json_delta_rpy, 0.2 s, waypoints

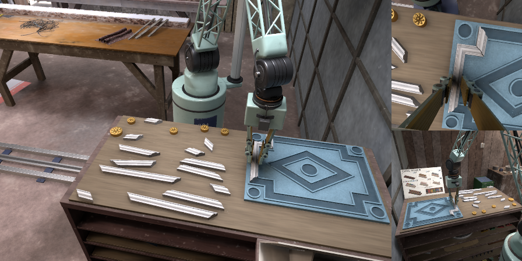R 622 33 53, 0 0 -100, 45 90 0, 24. Base. Camera 1277 -378 786, -74 21 -64, 26 96 1

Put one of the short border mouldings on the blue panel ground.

{"arm": {"position": {"x": 0.0, "y": 0.0, "z": -0.9}, "grip": 0.22}, "base": {"forward": -0.1, "left": -0.2, "turn_left": 0.0}}
